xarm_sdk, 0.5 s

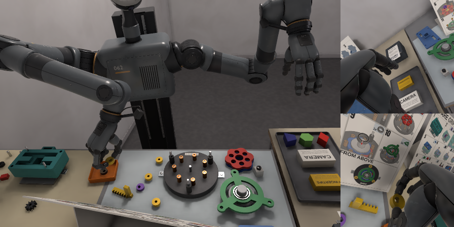R 474 -84 128, 0 1 -100, 73 -69 0, 11, tips 17 28 107, 26 65 108, 6 45 63, -13 42 57. L 370 504 281, 0 0 -100, -100 0 0, 96, tips 17 13 122, 29 -106 123, 6 -107 125, -18 -107 121. Base. Camera 994 154 663, -81 -4 -58, 3 99 -12
right.set_servo_cartesian([473.7, -83.6, 127.9, -179.9, -0.4, 46.5])
right.set_gripper_position(97)
right.move_thumb(16.9, 27.6, 107.0)
right.move_index(25.6, 65.0, 108.4)
right.move_middle(5.6, 45.1, 63.1)
right.move_ring(-13.5, 42.3, 56.9)
left.set_servo_cartesian([370.3, 504.0, 280.9, 180.0, -0.1, -90.0])
left.set_gripper_position(850)
left.move_thumb(16.9, 12.6, 122.0)
left.move_index(29.1, -106.0, 123.5)
left.move_middle(5.6, -106.9, 124.6)
left.move_ring(-18.0, -107.0, 121.0)
base.move(0.0, 0.0, 0.0)

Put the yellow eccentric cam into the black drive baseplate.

right.set_servo_cartesian([473.9, -83.1, 127.2, -179.9, -0.4, 46.4])
right.set_gripper_position(0)
right.move_thumb(18.5, 33.5, 105.0)
right.move_index(25.7, 58.4, 105.9)
right.move_middle(5.6, 45.1, 63.0)
right.move_ring(-13.3, 41.5, 57.6)
left.set_servo_cartesian([369.3, 504.5, 280.4, 180.0, 0.0, -90.0])
base.move(0.0, 0.0, 8.1)
